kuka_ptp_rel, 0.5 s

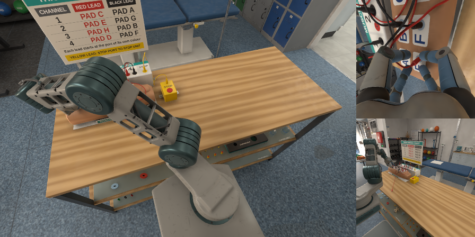R joints -23 -36 36 84 35 37 -102, 611 417 941, 53 -1 -85, -59 71 -38, 33, tips 0 -28 158, 24 0 157, 0 24 157, -26 0 158. Torso joints 566. Base. Head -18 56. Camera 8 141 1526, 53 -17 -83, -31 -95 0

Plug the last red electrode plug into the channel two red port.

PTP_REL {A1 -0.12, A2 -0.15, A3 -0.63, A4 0.21, A5 0.33, A6 0.41, A7 -0.16}
GRIP(32.5)
SET_thumb({thumb_x 0.0, thumb_y 2.0, thumb_z -0.3})
SET_index({index_x -3.3, index_y 0.0, index_z -1.1})
SET_middle({middle_x 0.0, middle_y -2.1, middle_z -0.8})
